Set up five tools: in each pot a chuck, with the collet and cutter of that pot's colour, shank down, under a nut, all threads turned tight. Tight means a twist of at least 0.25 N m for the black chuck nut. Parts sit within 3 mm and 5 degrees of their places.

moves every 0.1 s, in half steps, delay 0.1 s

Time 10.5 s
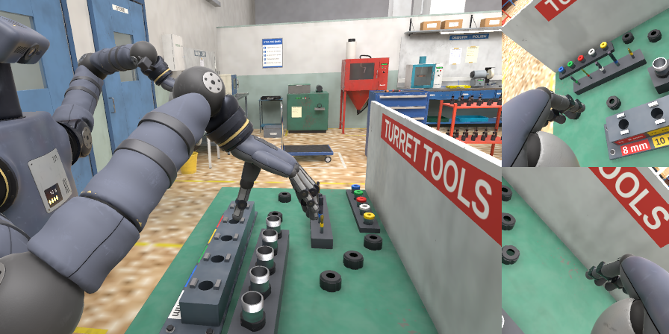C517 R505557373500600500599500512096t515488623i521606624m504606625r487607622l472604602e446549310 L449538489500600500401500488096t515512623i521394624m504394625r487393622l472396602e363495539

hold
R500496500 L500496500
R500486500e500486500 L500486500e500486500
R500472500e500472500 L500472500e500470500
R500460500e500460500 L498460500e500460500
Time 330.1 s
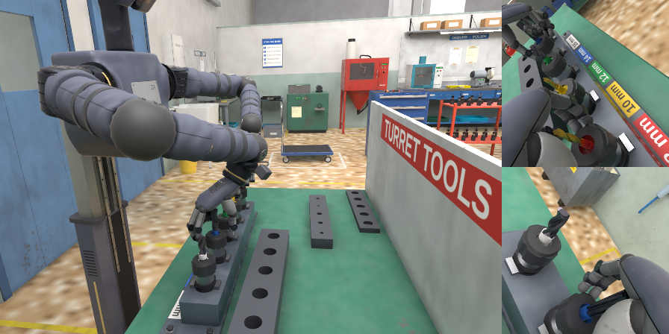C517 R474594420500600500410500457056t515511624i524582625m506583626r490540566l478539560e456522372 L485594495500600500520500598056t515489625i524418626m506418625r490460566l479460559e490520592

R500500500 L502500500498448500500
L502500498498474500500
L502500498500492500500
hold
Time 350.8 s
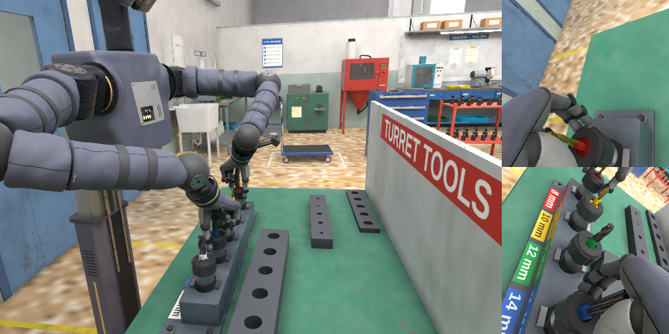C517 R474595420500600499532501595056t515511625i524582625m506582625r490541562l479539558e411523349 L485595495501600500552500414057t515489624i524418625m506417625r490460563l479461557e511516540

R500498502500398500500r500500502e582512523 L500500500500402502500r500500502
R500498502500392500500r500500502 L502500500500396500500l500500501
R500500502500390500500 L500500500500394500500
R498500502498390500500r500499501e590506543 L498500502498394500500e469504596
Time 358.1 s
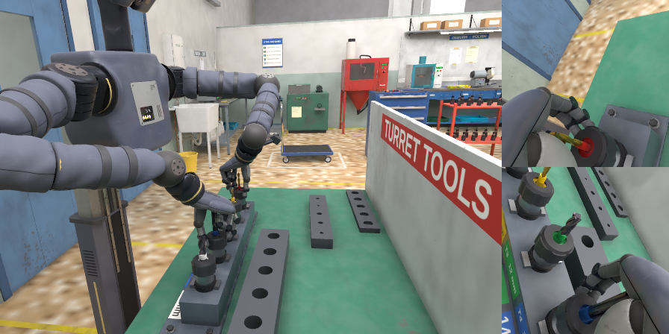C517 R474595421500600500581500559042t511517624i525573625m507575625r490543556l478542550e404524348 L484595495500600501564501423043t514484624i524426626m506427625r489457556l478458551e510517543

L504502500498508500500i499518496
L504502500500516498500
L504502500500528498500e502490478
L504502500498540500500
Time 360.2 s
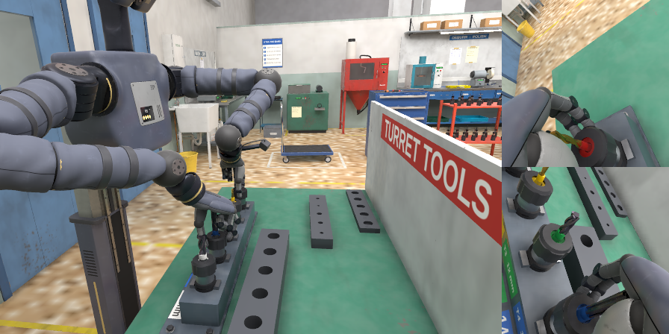C517 R474595420500600500581500559044t515515625i524575625m507574625r490543556l478542550e404524348 L484595495500600500498500400044t518484624i524425625m505426625r489457556l478458551e511513532

Rt501497500i500504500m500504500 L500500500t500504500i500496500m500497500
R498498500t501490499i500511500m500511500r500498504l500498504 L498498500t499510500i500489500m501487500r500500503l501502503
R498492500t500492500i500509500r500499503l500499503 L498494500t498507500i500491500m501489500r500501504l500501503
R500476500t500496500r500498507l501498506 L500484500t498504500r500502507l501502505
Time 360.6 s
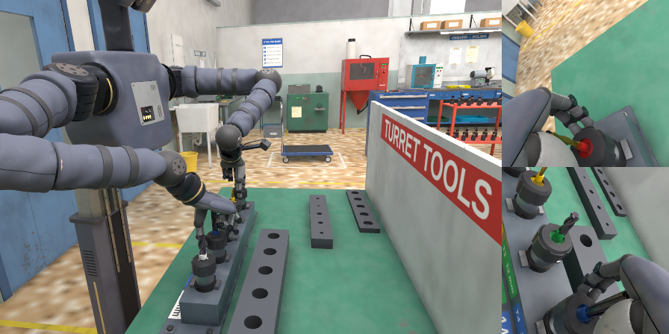C517 R474595420500600500581500558055t515510625i524581626m507580626r490543557l478541551e404524348 L484594495500600500498500400055t518490625i524419626m505421626r489457557l478459552e511513533

R500460502r500500504l501499502 L500474500t498500500r500501504l500501503
R500440500r500500504l500500502 L500464500m501500500r500499503l500500503
R502428498t500501500r500500502l500500502 L498462500r500500502l500500502
R512436494500494502500r500500502 L498470502
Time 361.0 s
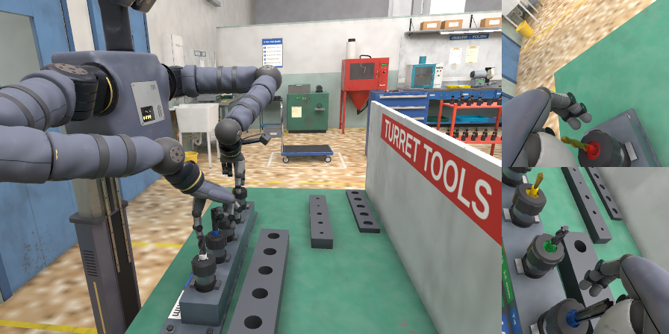C517 R474587420501600500581500558065t515506624i524586626m507587625r490541563l478540556e402521348 L484589495500600500498500400066t515494625i524414625m506413626r490459563l478460557e511510534

R524454488500486502500r500500502 L500482500500496500500r500500502l501500501
R542466476500478500500r500500502l500500502 L502492500500478500500r500500502l501500501
R556470468500472500500r500499501 L502498500500452500500
R562472465500468500500r500499501l501500501 L502500500500424500500r500501501
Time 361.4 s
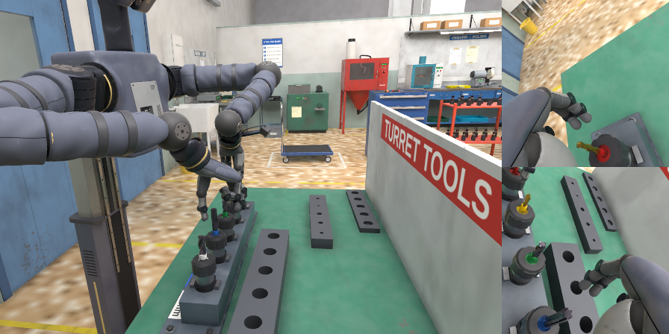C517 R479575417500600500576500565065t515506624i524587626m507587625r490541565l478539558e403517347 L484585495500600500504500400065t515493625i524414625m506413626r490459565l478460558e511508535

R564472465500466500500 L502500500500404500500l500501501e500510548
R558474470500468500500 L500500502500394502500
R548476476500474500500 L500500502500392500500e493508574
R532484482500482500500 L500500502500392500500
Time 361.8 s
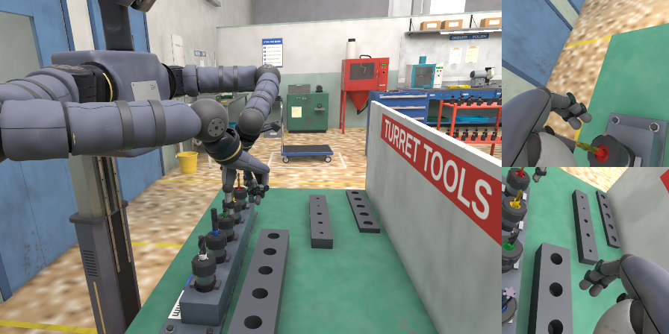C517 R492570410500600500558500581065t515506624i524587626m507587625r490540566l479539559e412516348 L484585495500600500565500424065t515493625i524414625m506413626r490460566l478461560e510510545

R520490488500488498500 L500500500500392500500e483504588
R508496496e510500502 L498500500498392500500
R502498500500498500500 L498498500498392500500
L500498502498392500500
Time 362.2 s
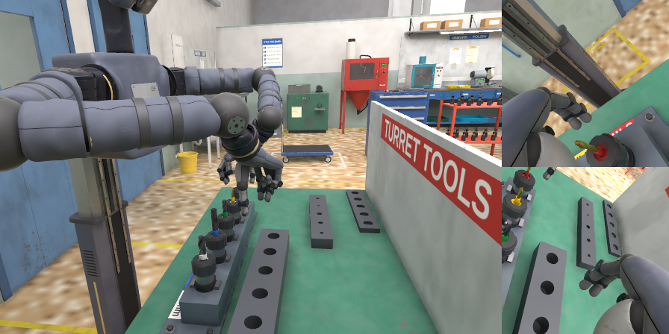C517 R497567407500600500550500587065t515506624i524587626m507587625r490540566l479539559e417517349 L484585495500600500600500495065t515493625i524414625m506413626r490460566l478461560e507511563

L500502504500394500500e455498592
R498500500 L500500502500394500500
L498498500498396500500
L498498500498414500500e460482554
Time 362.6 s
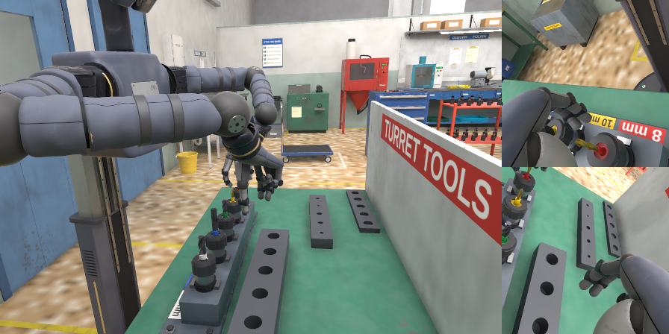C517 R497567407500600500550500587065t515506624i524587626m507587625r490540566l479539559e417516349 L485585495500600501573499568065t515493625i524414625m506413626r490460566l478461560e498511583

L498496500498438500500
L500488498500466500500
L504478500500486502500
L524468510500490500500
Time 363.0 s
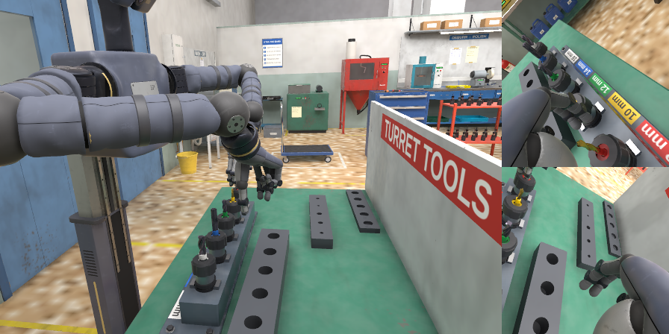C517 R497567407500600500550500587065t515506624i524587626m507587625r490540566l479539559e417516349 L484584495500600500533500594065t515493625i524414625m506413626r490460566l478461560e491508591

L544460522500484500500
L564454531500476500500
L578454537500470500500
L576458535500472500500
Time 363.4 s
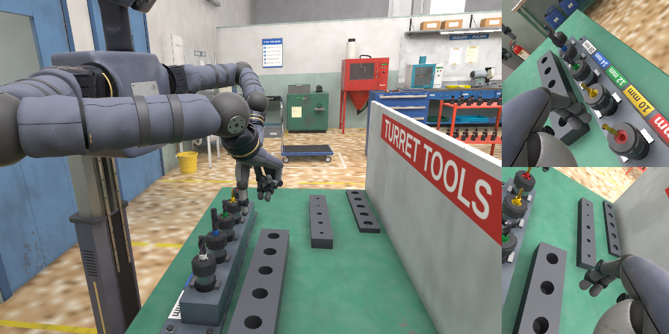C517 R497567407500600500550500587065t515506624i524587626m507587625r490540566l479539559e417516349 L493575499500600500521500598065t515493625i524414625m506413626r490460566l478461560e486506597

L566464531500476500500
L548474522500482500500e486488510
L530484512500488500500
L514492504
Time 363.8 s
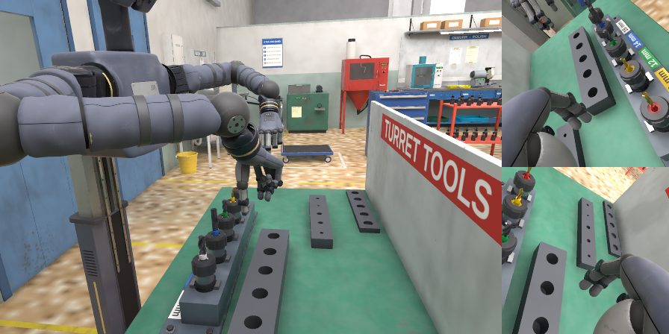C517 R497567407500600500550500587065t515506624i524587626m507587625r490540566l479539559e417516349 L507568506500600500503500600065t515493625i524414625m506413626r490460566l478461560e481504601

hold
hold
hold
hold
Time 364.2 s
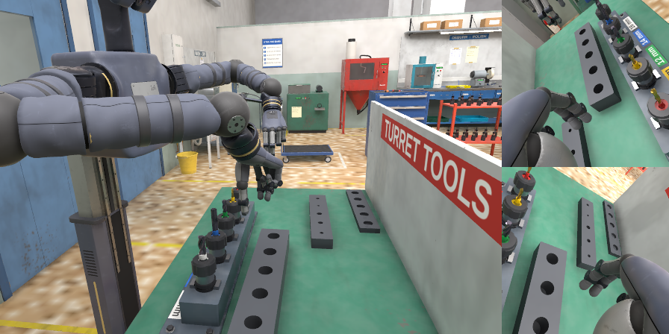C517 R497567407500600500550500587065t515506624i524587626m507587625r490540566l479539559e417516349 L509567506500600500501500600065t515493625i524414625m506413626r490460566l478461560e480503602

hold
hold
hold
hold
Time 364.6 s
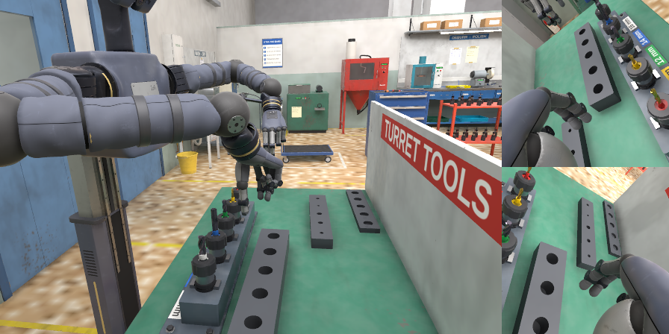C517 R497567407500600500550500587065t515506624i524587626m507587625r490540566l479539559e417516349 L509567506500600500501500600065t515493625i524414625m506413626r490460566l478461560e480503602

hold
hold
hold
hold
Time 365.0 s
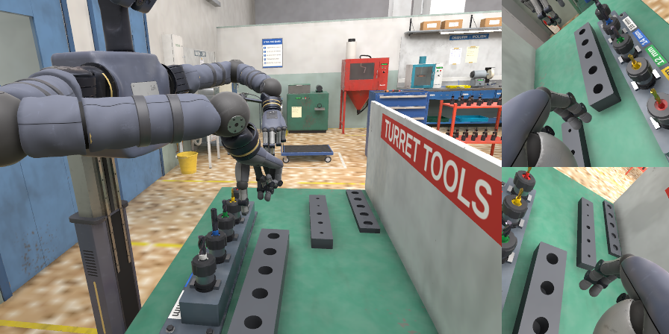C517 R497567407500600500550500587065t515506624i524587626m507587625r490540566l479539559e417516349 L509567506500600500501500600065t515493625i524414625m506413626r490460566l478461560e480503602

done
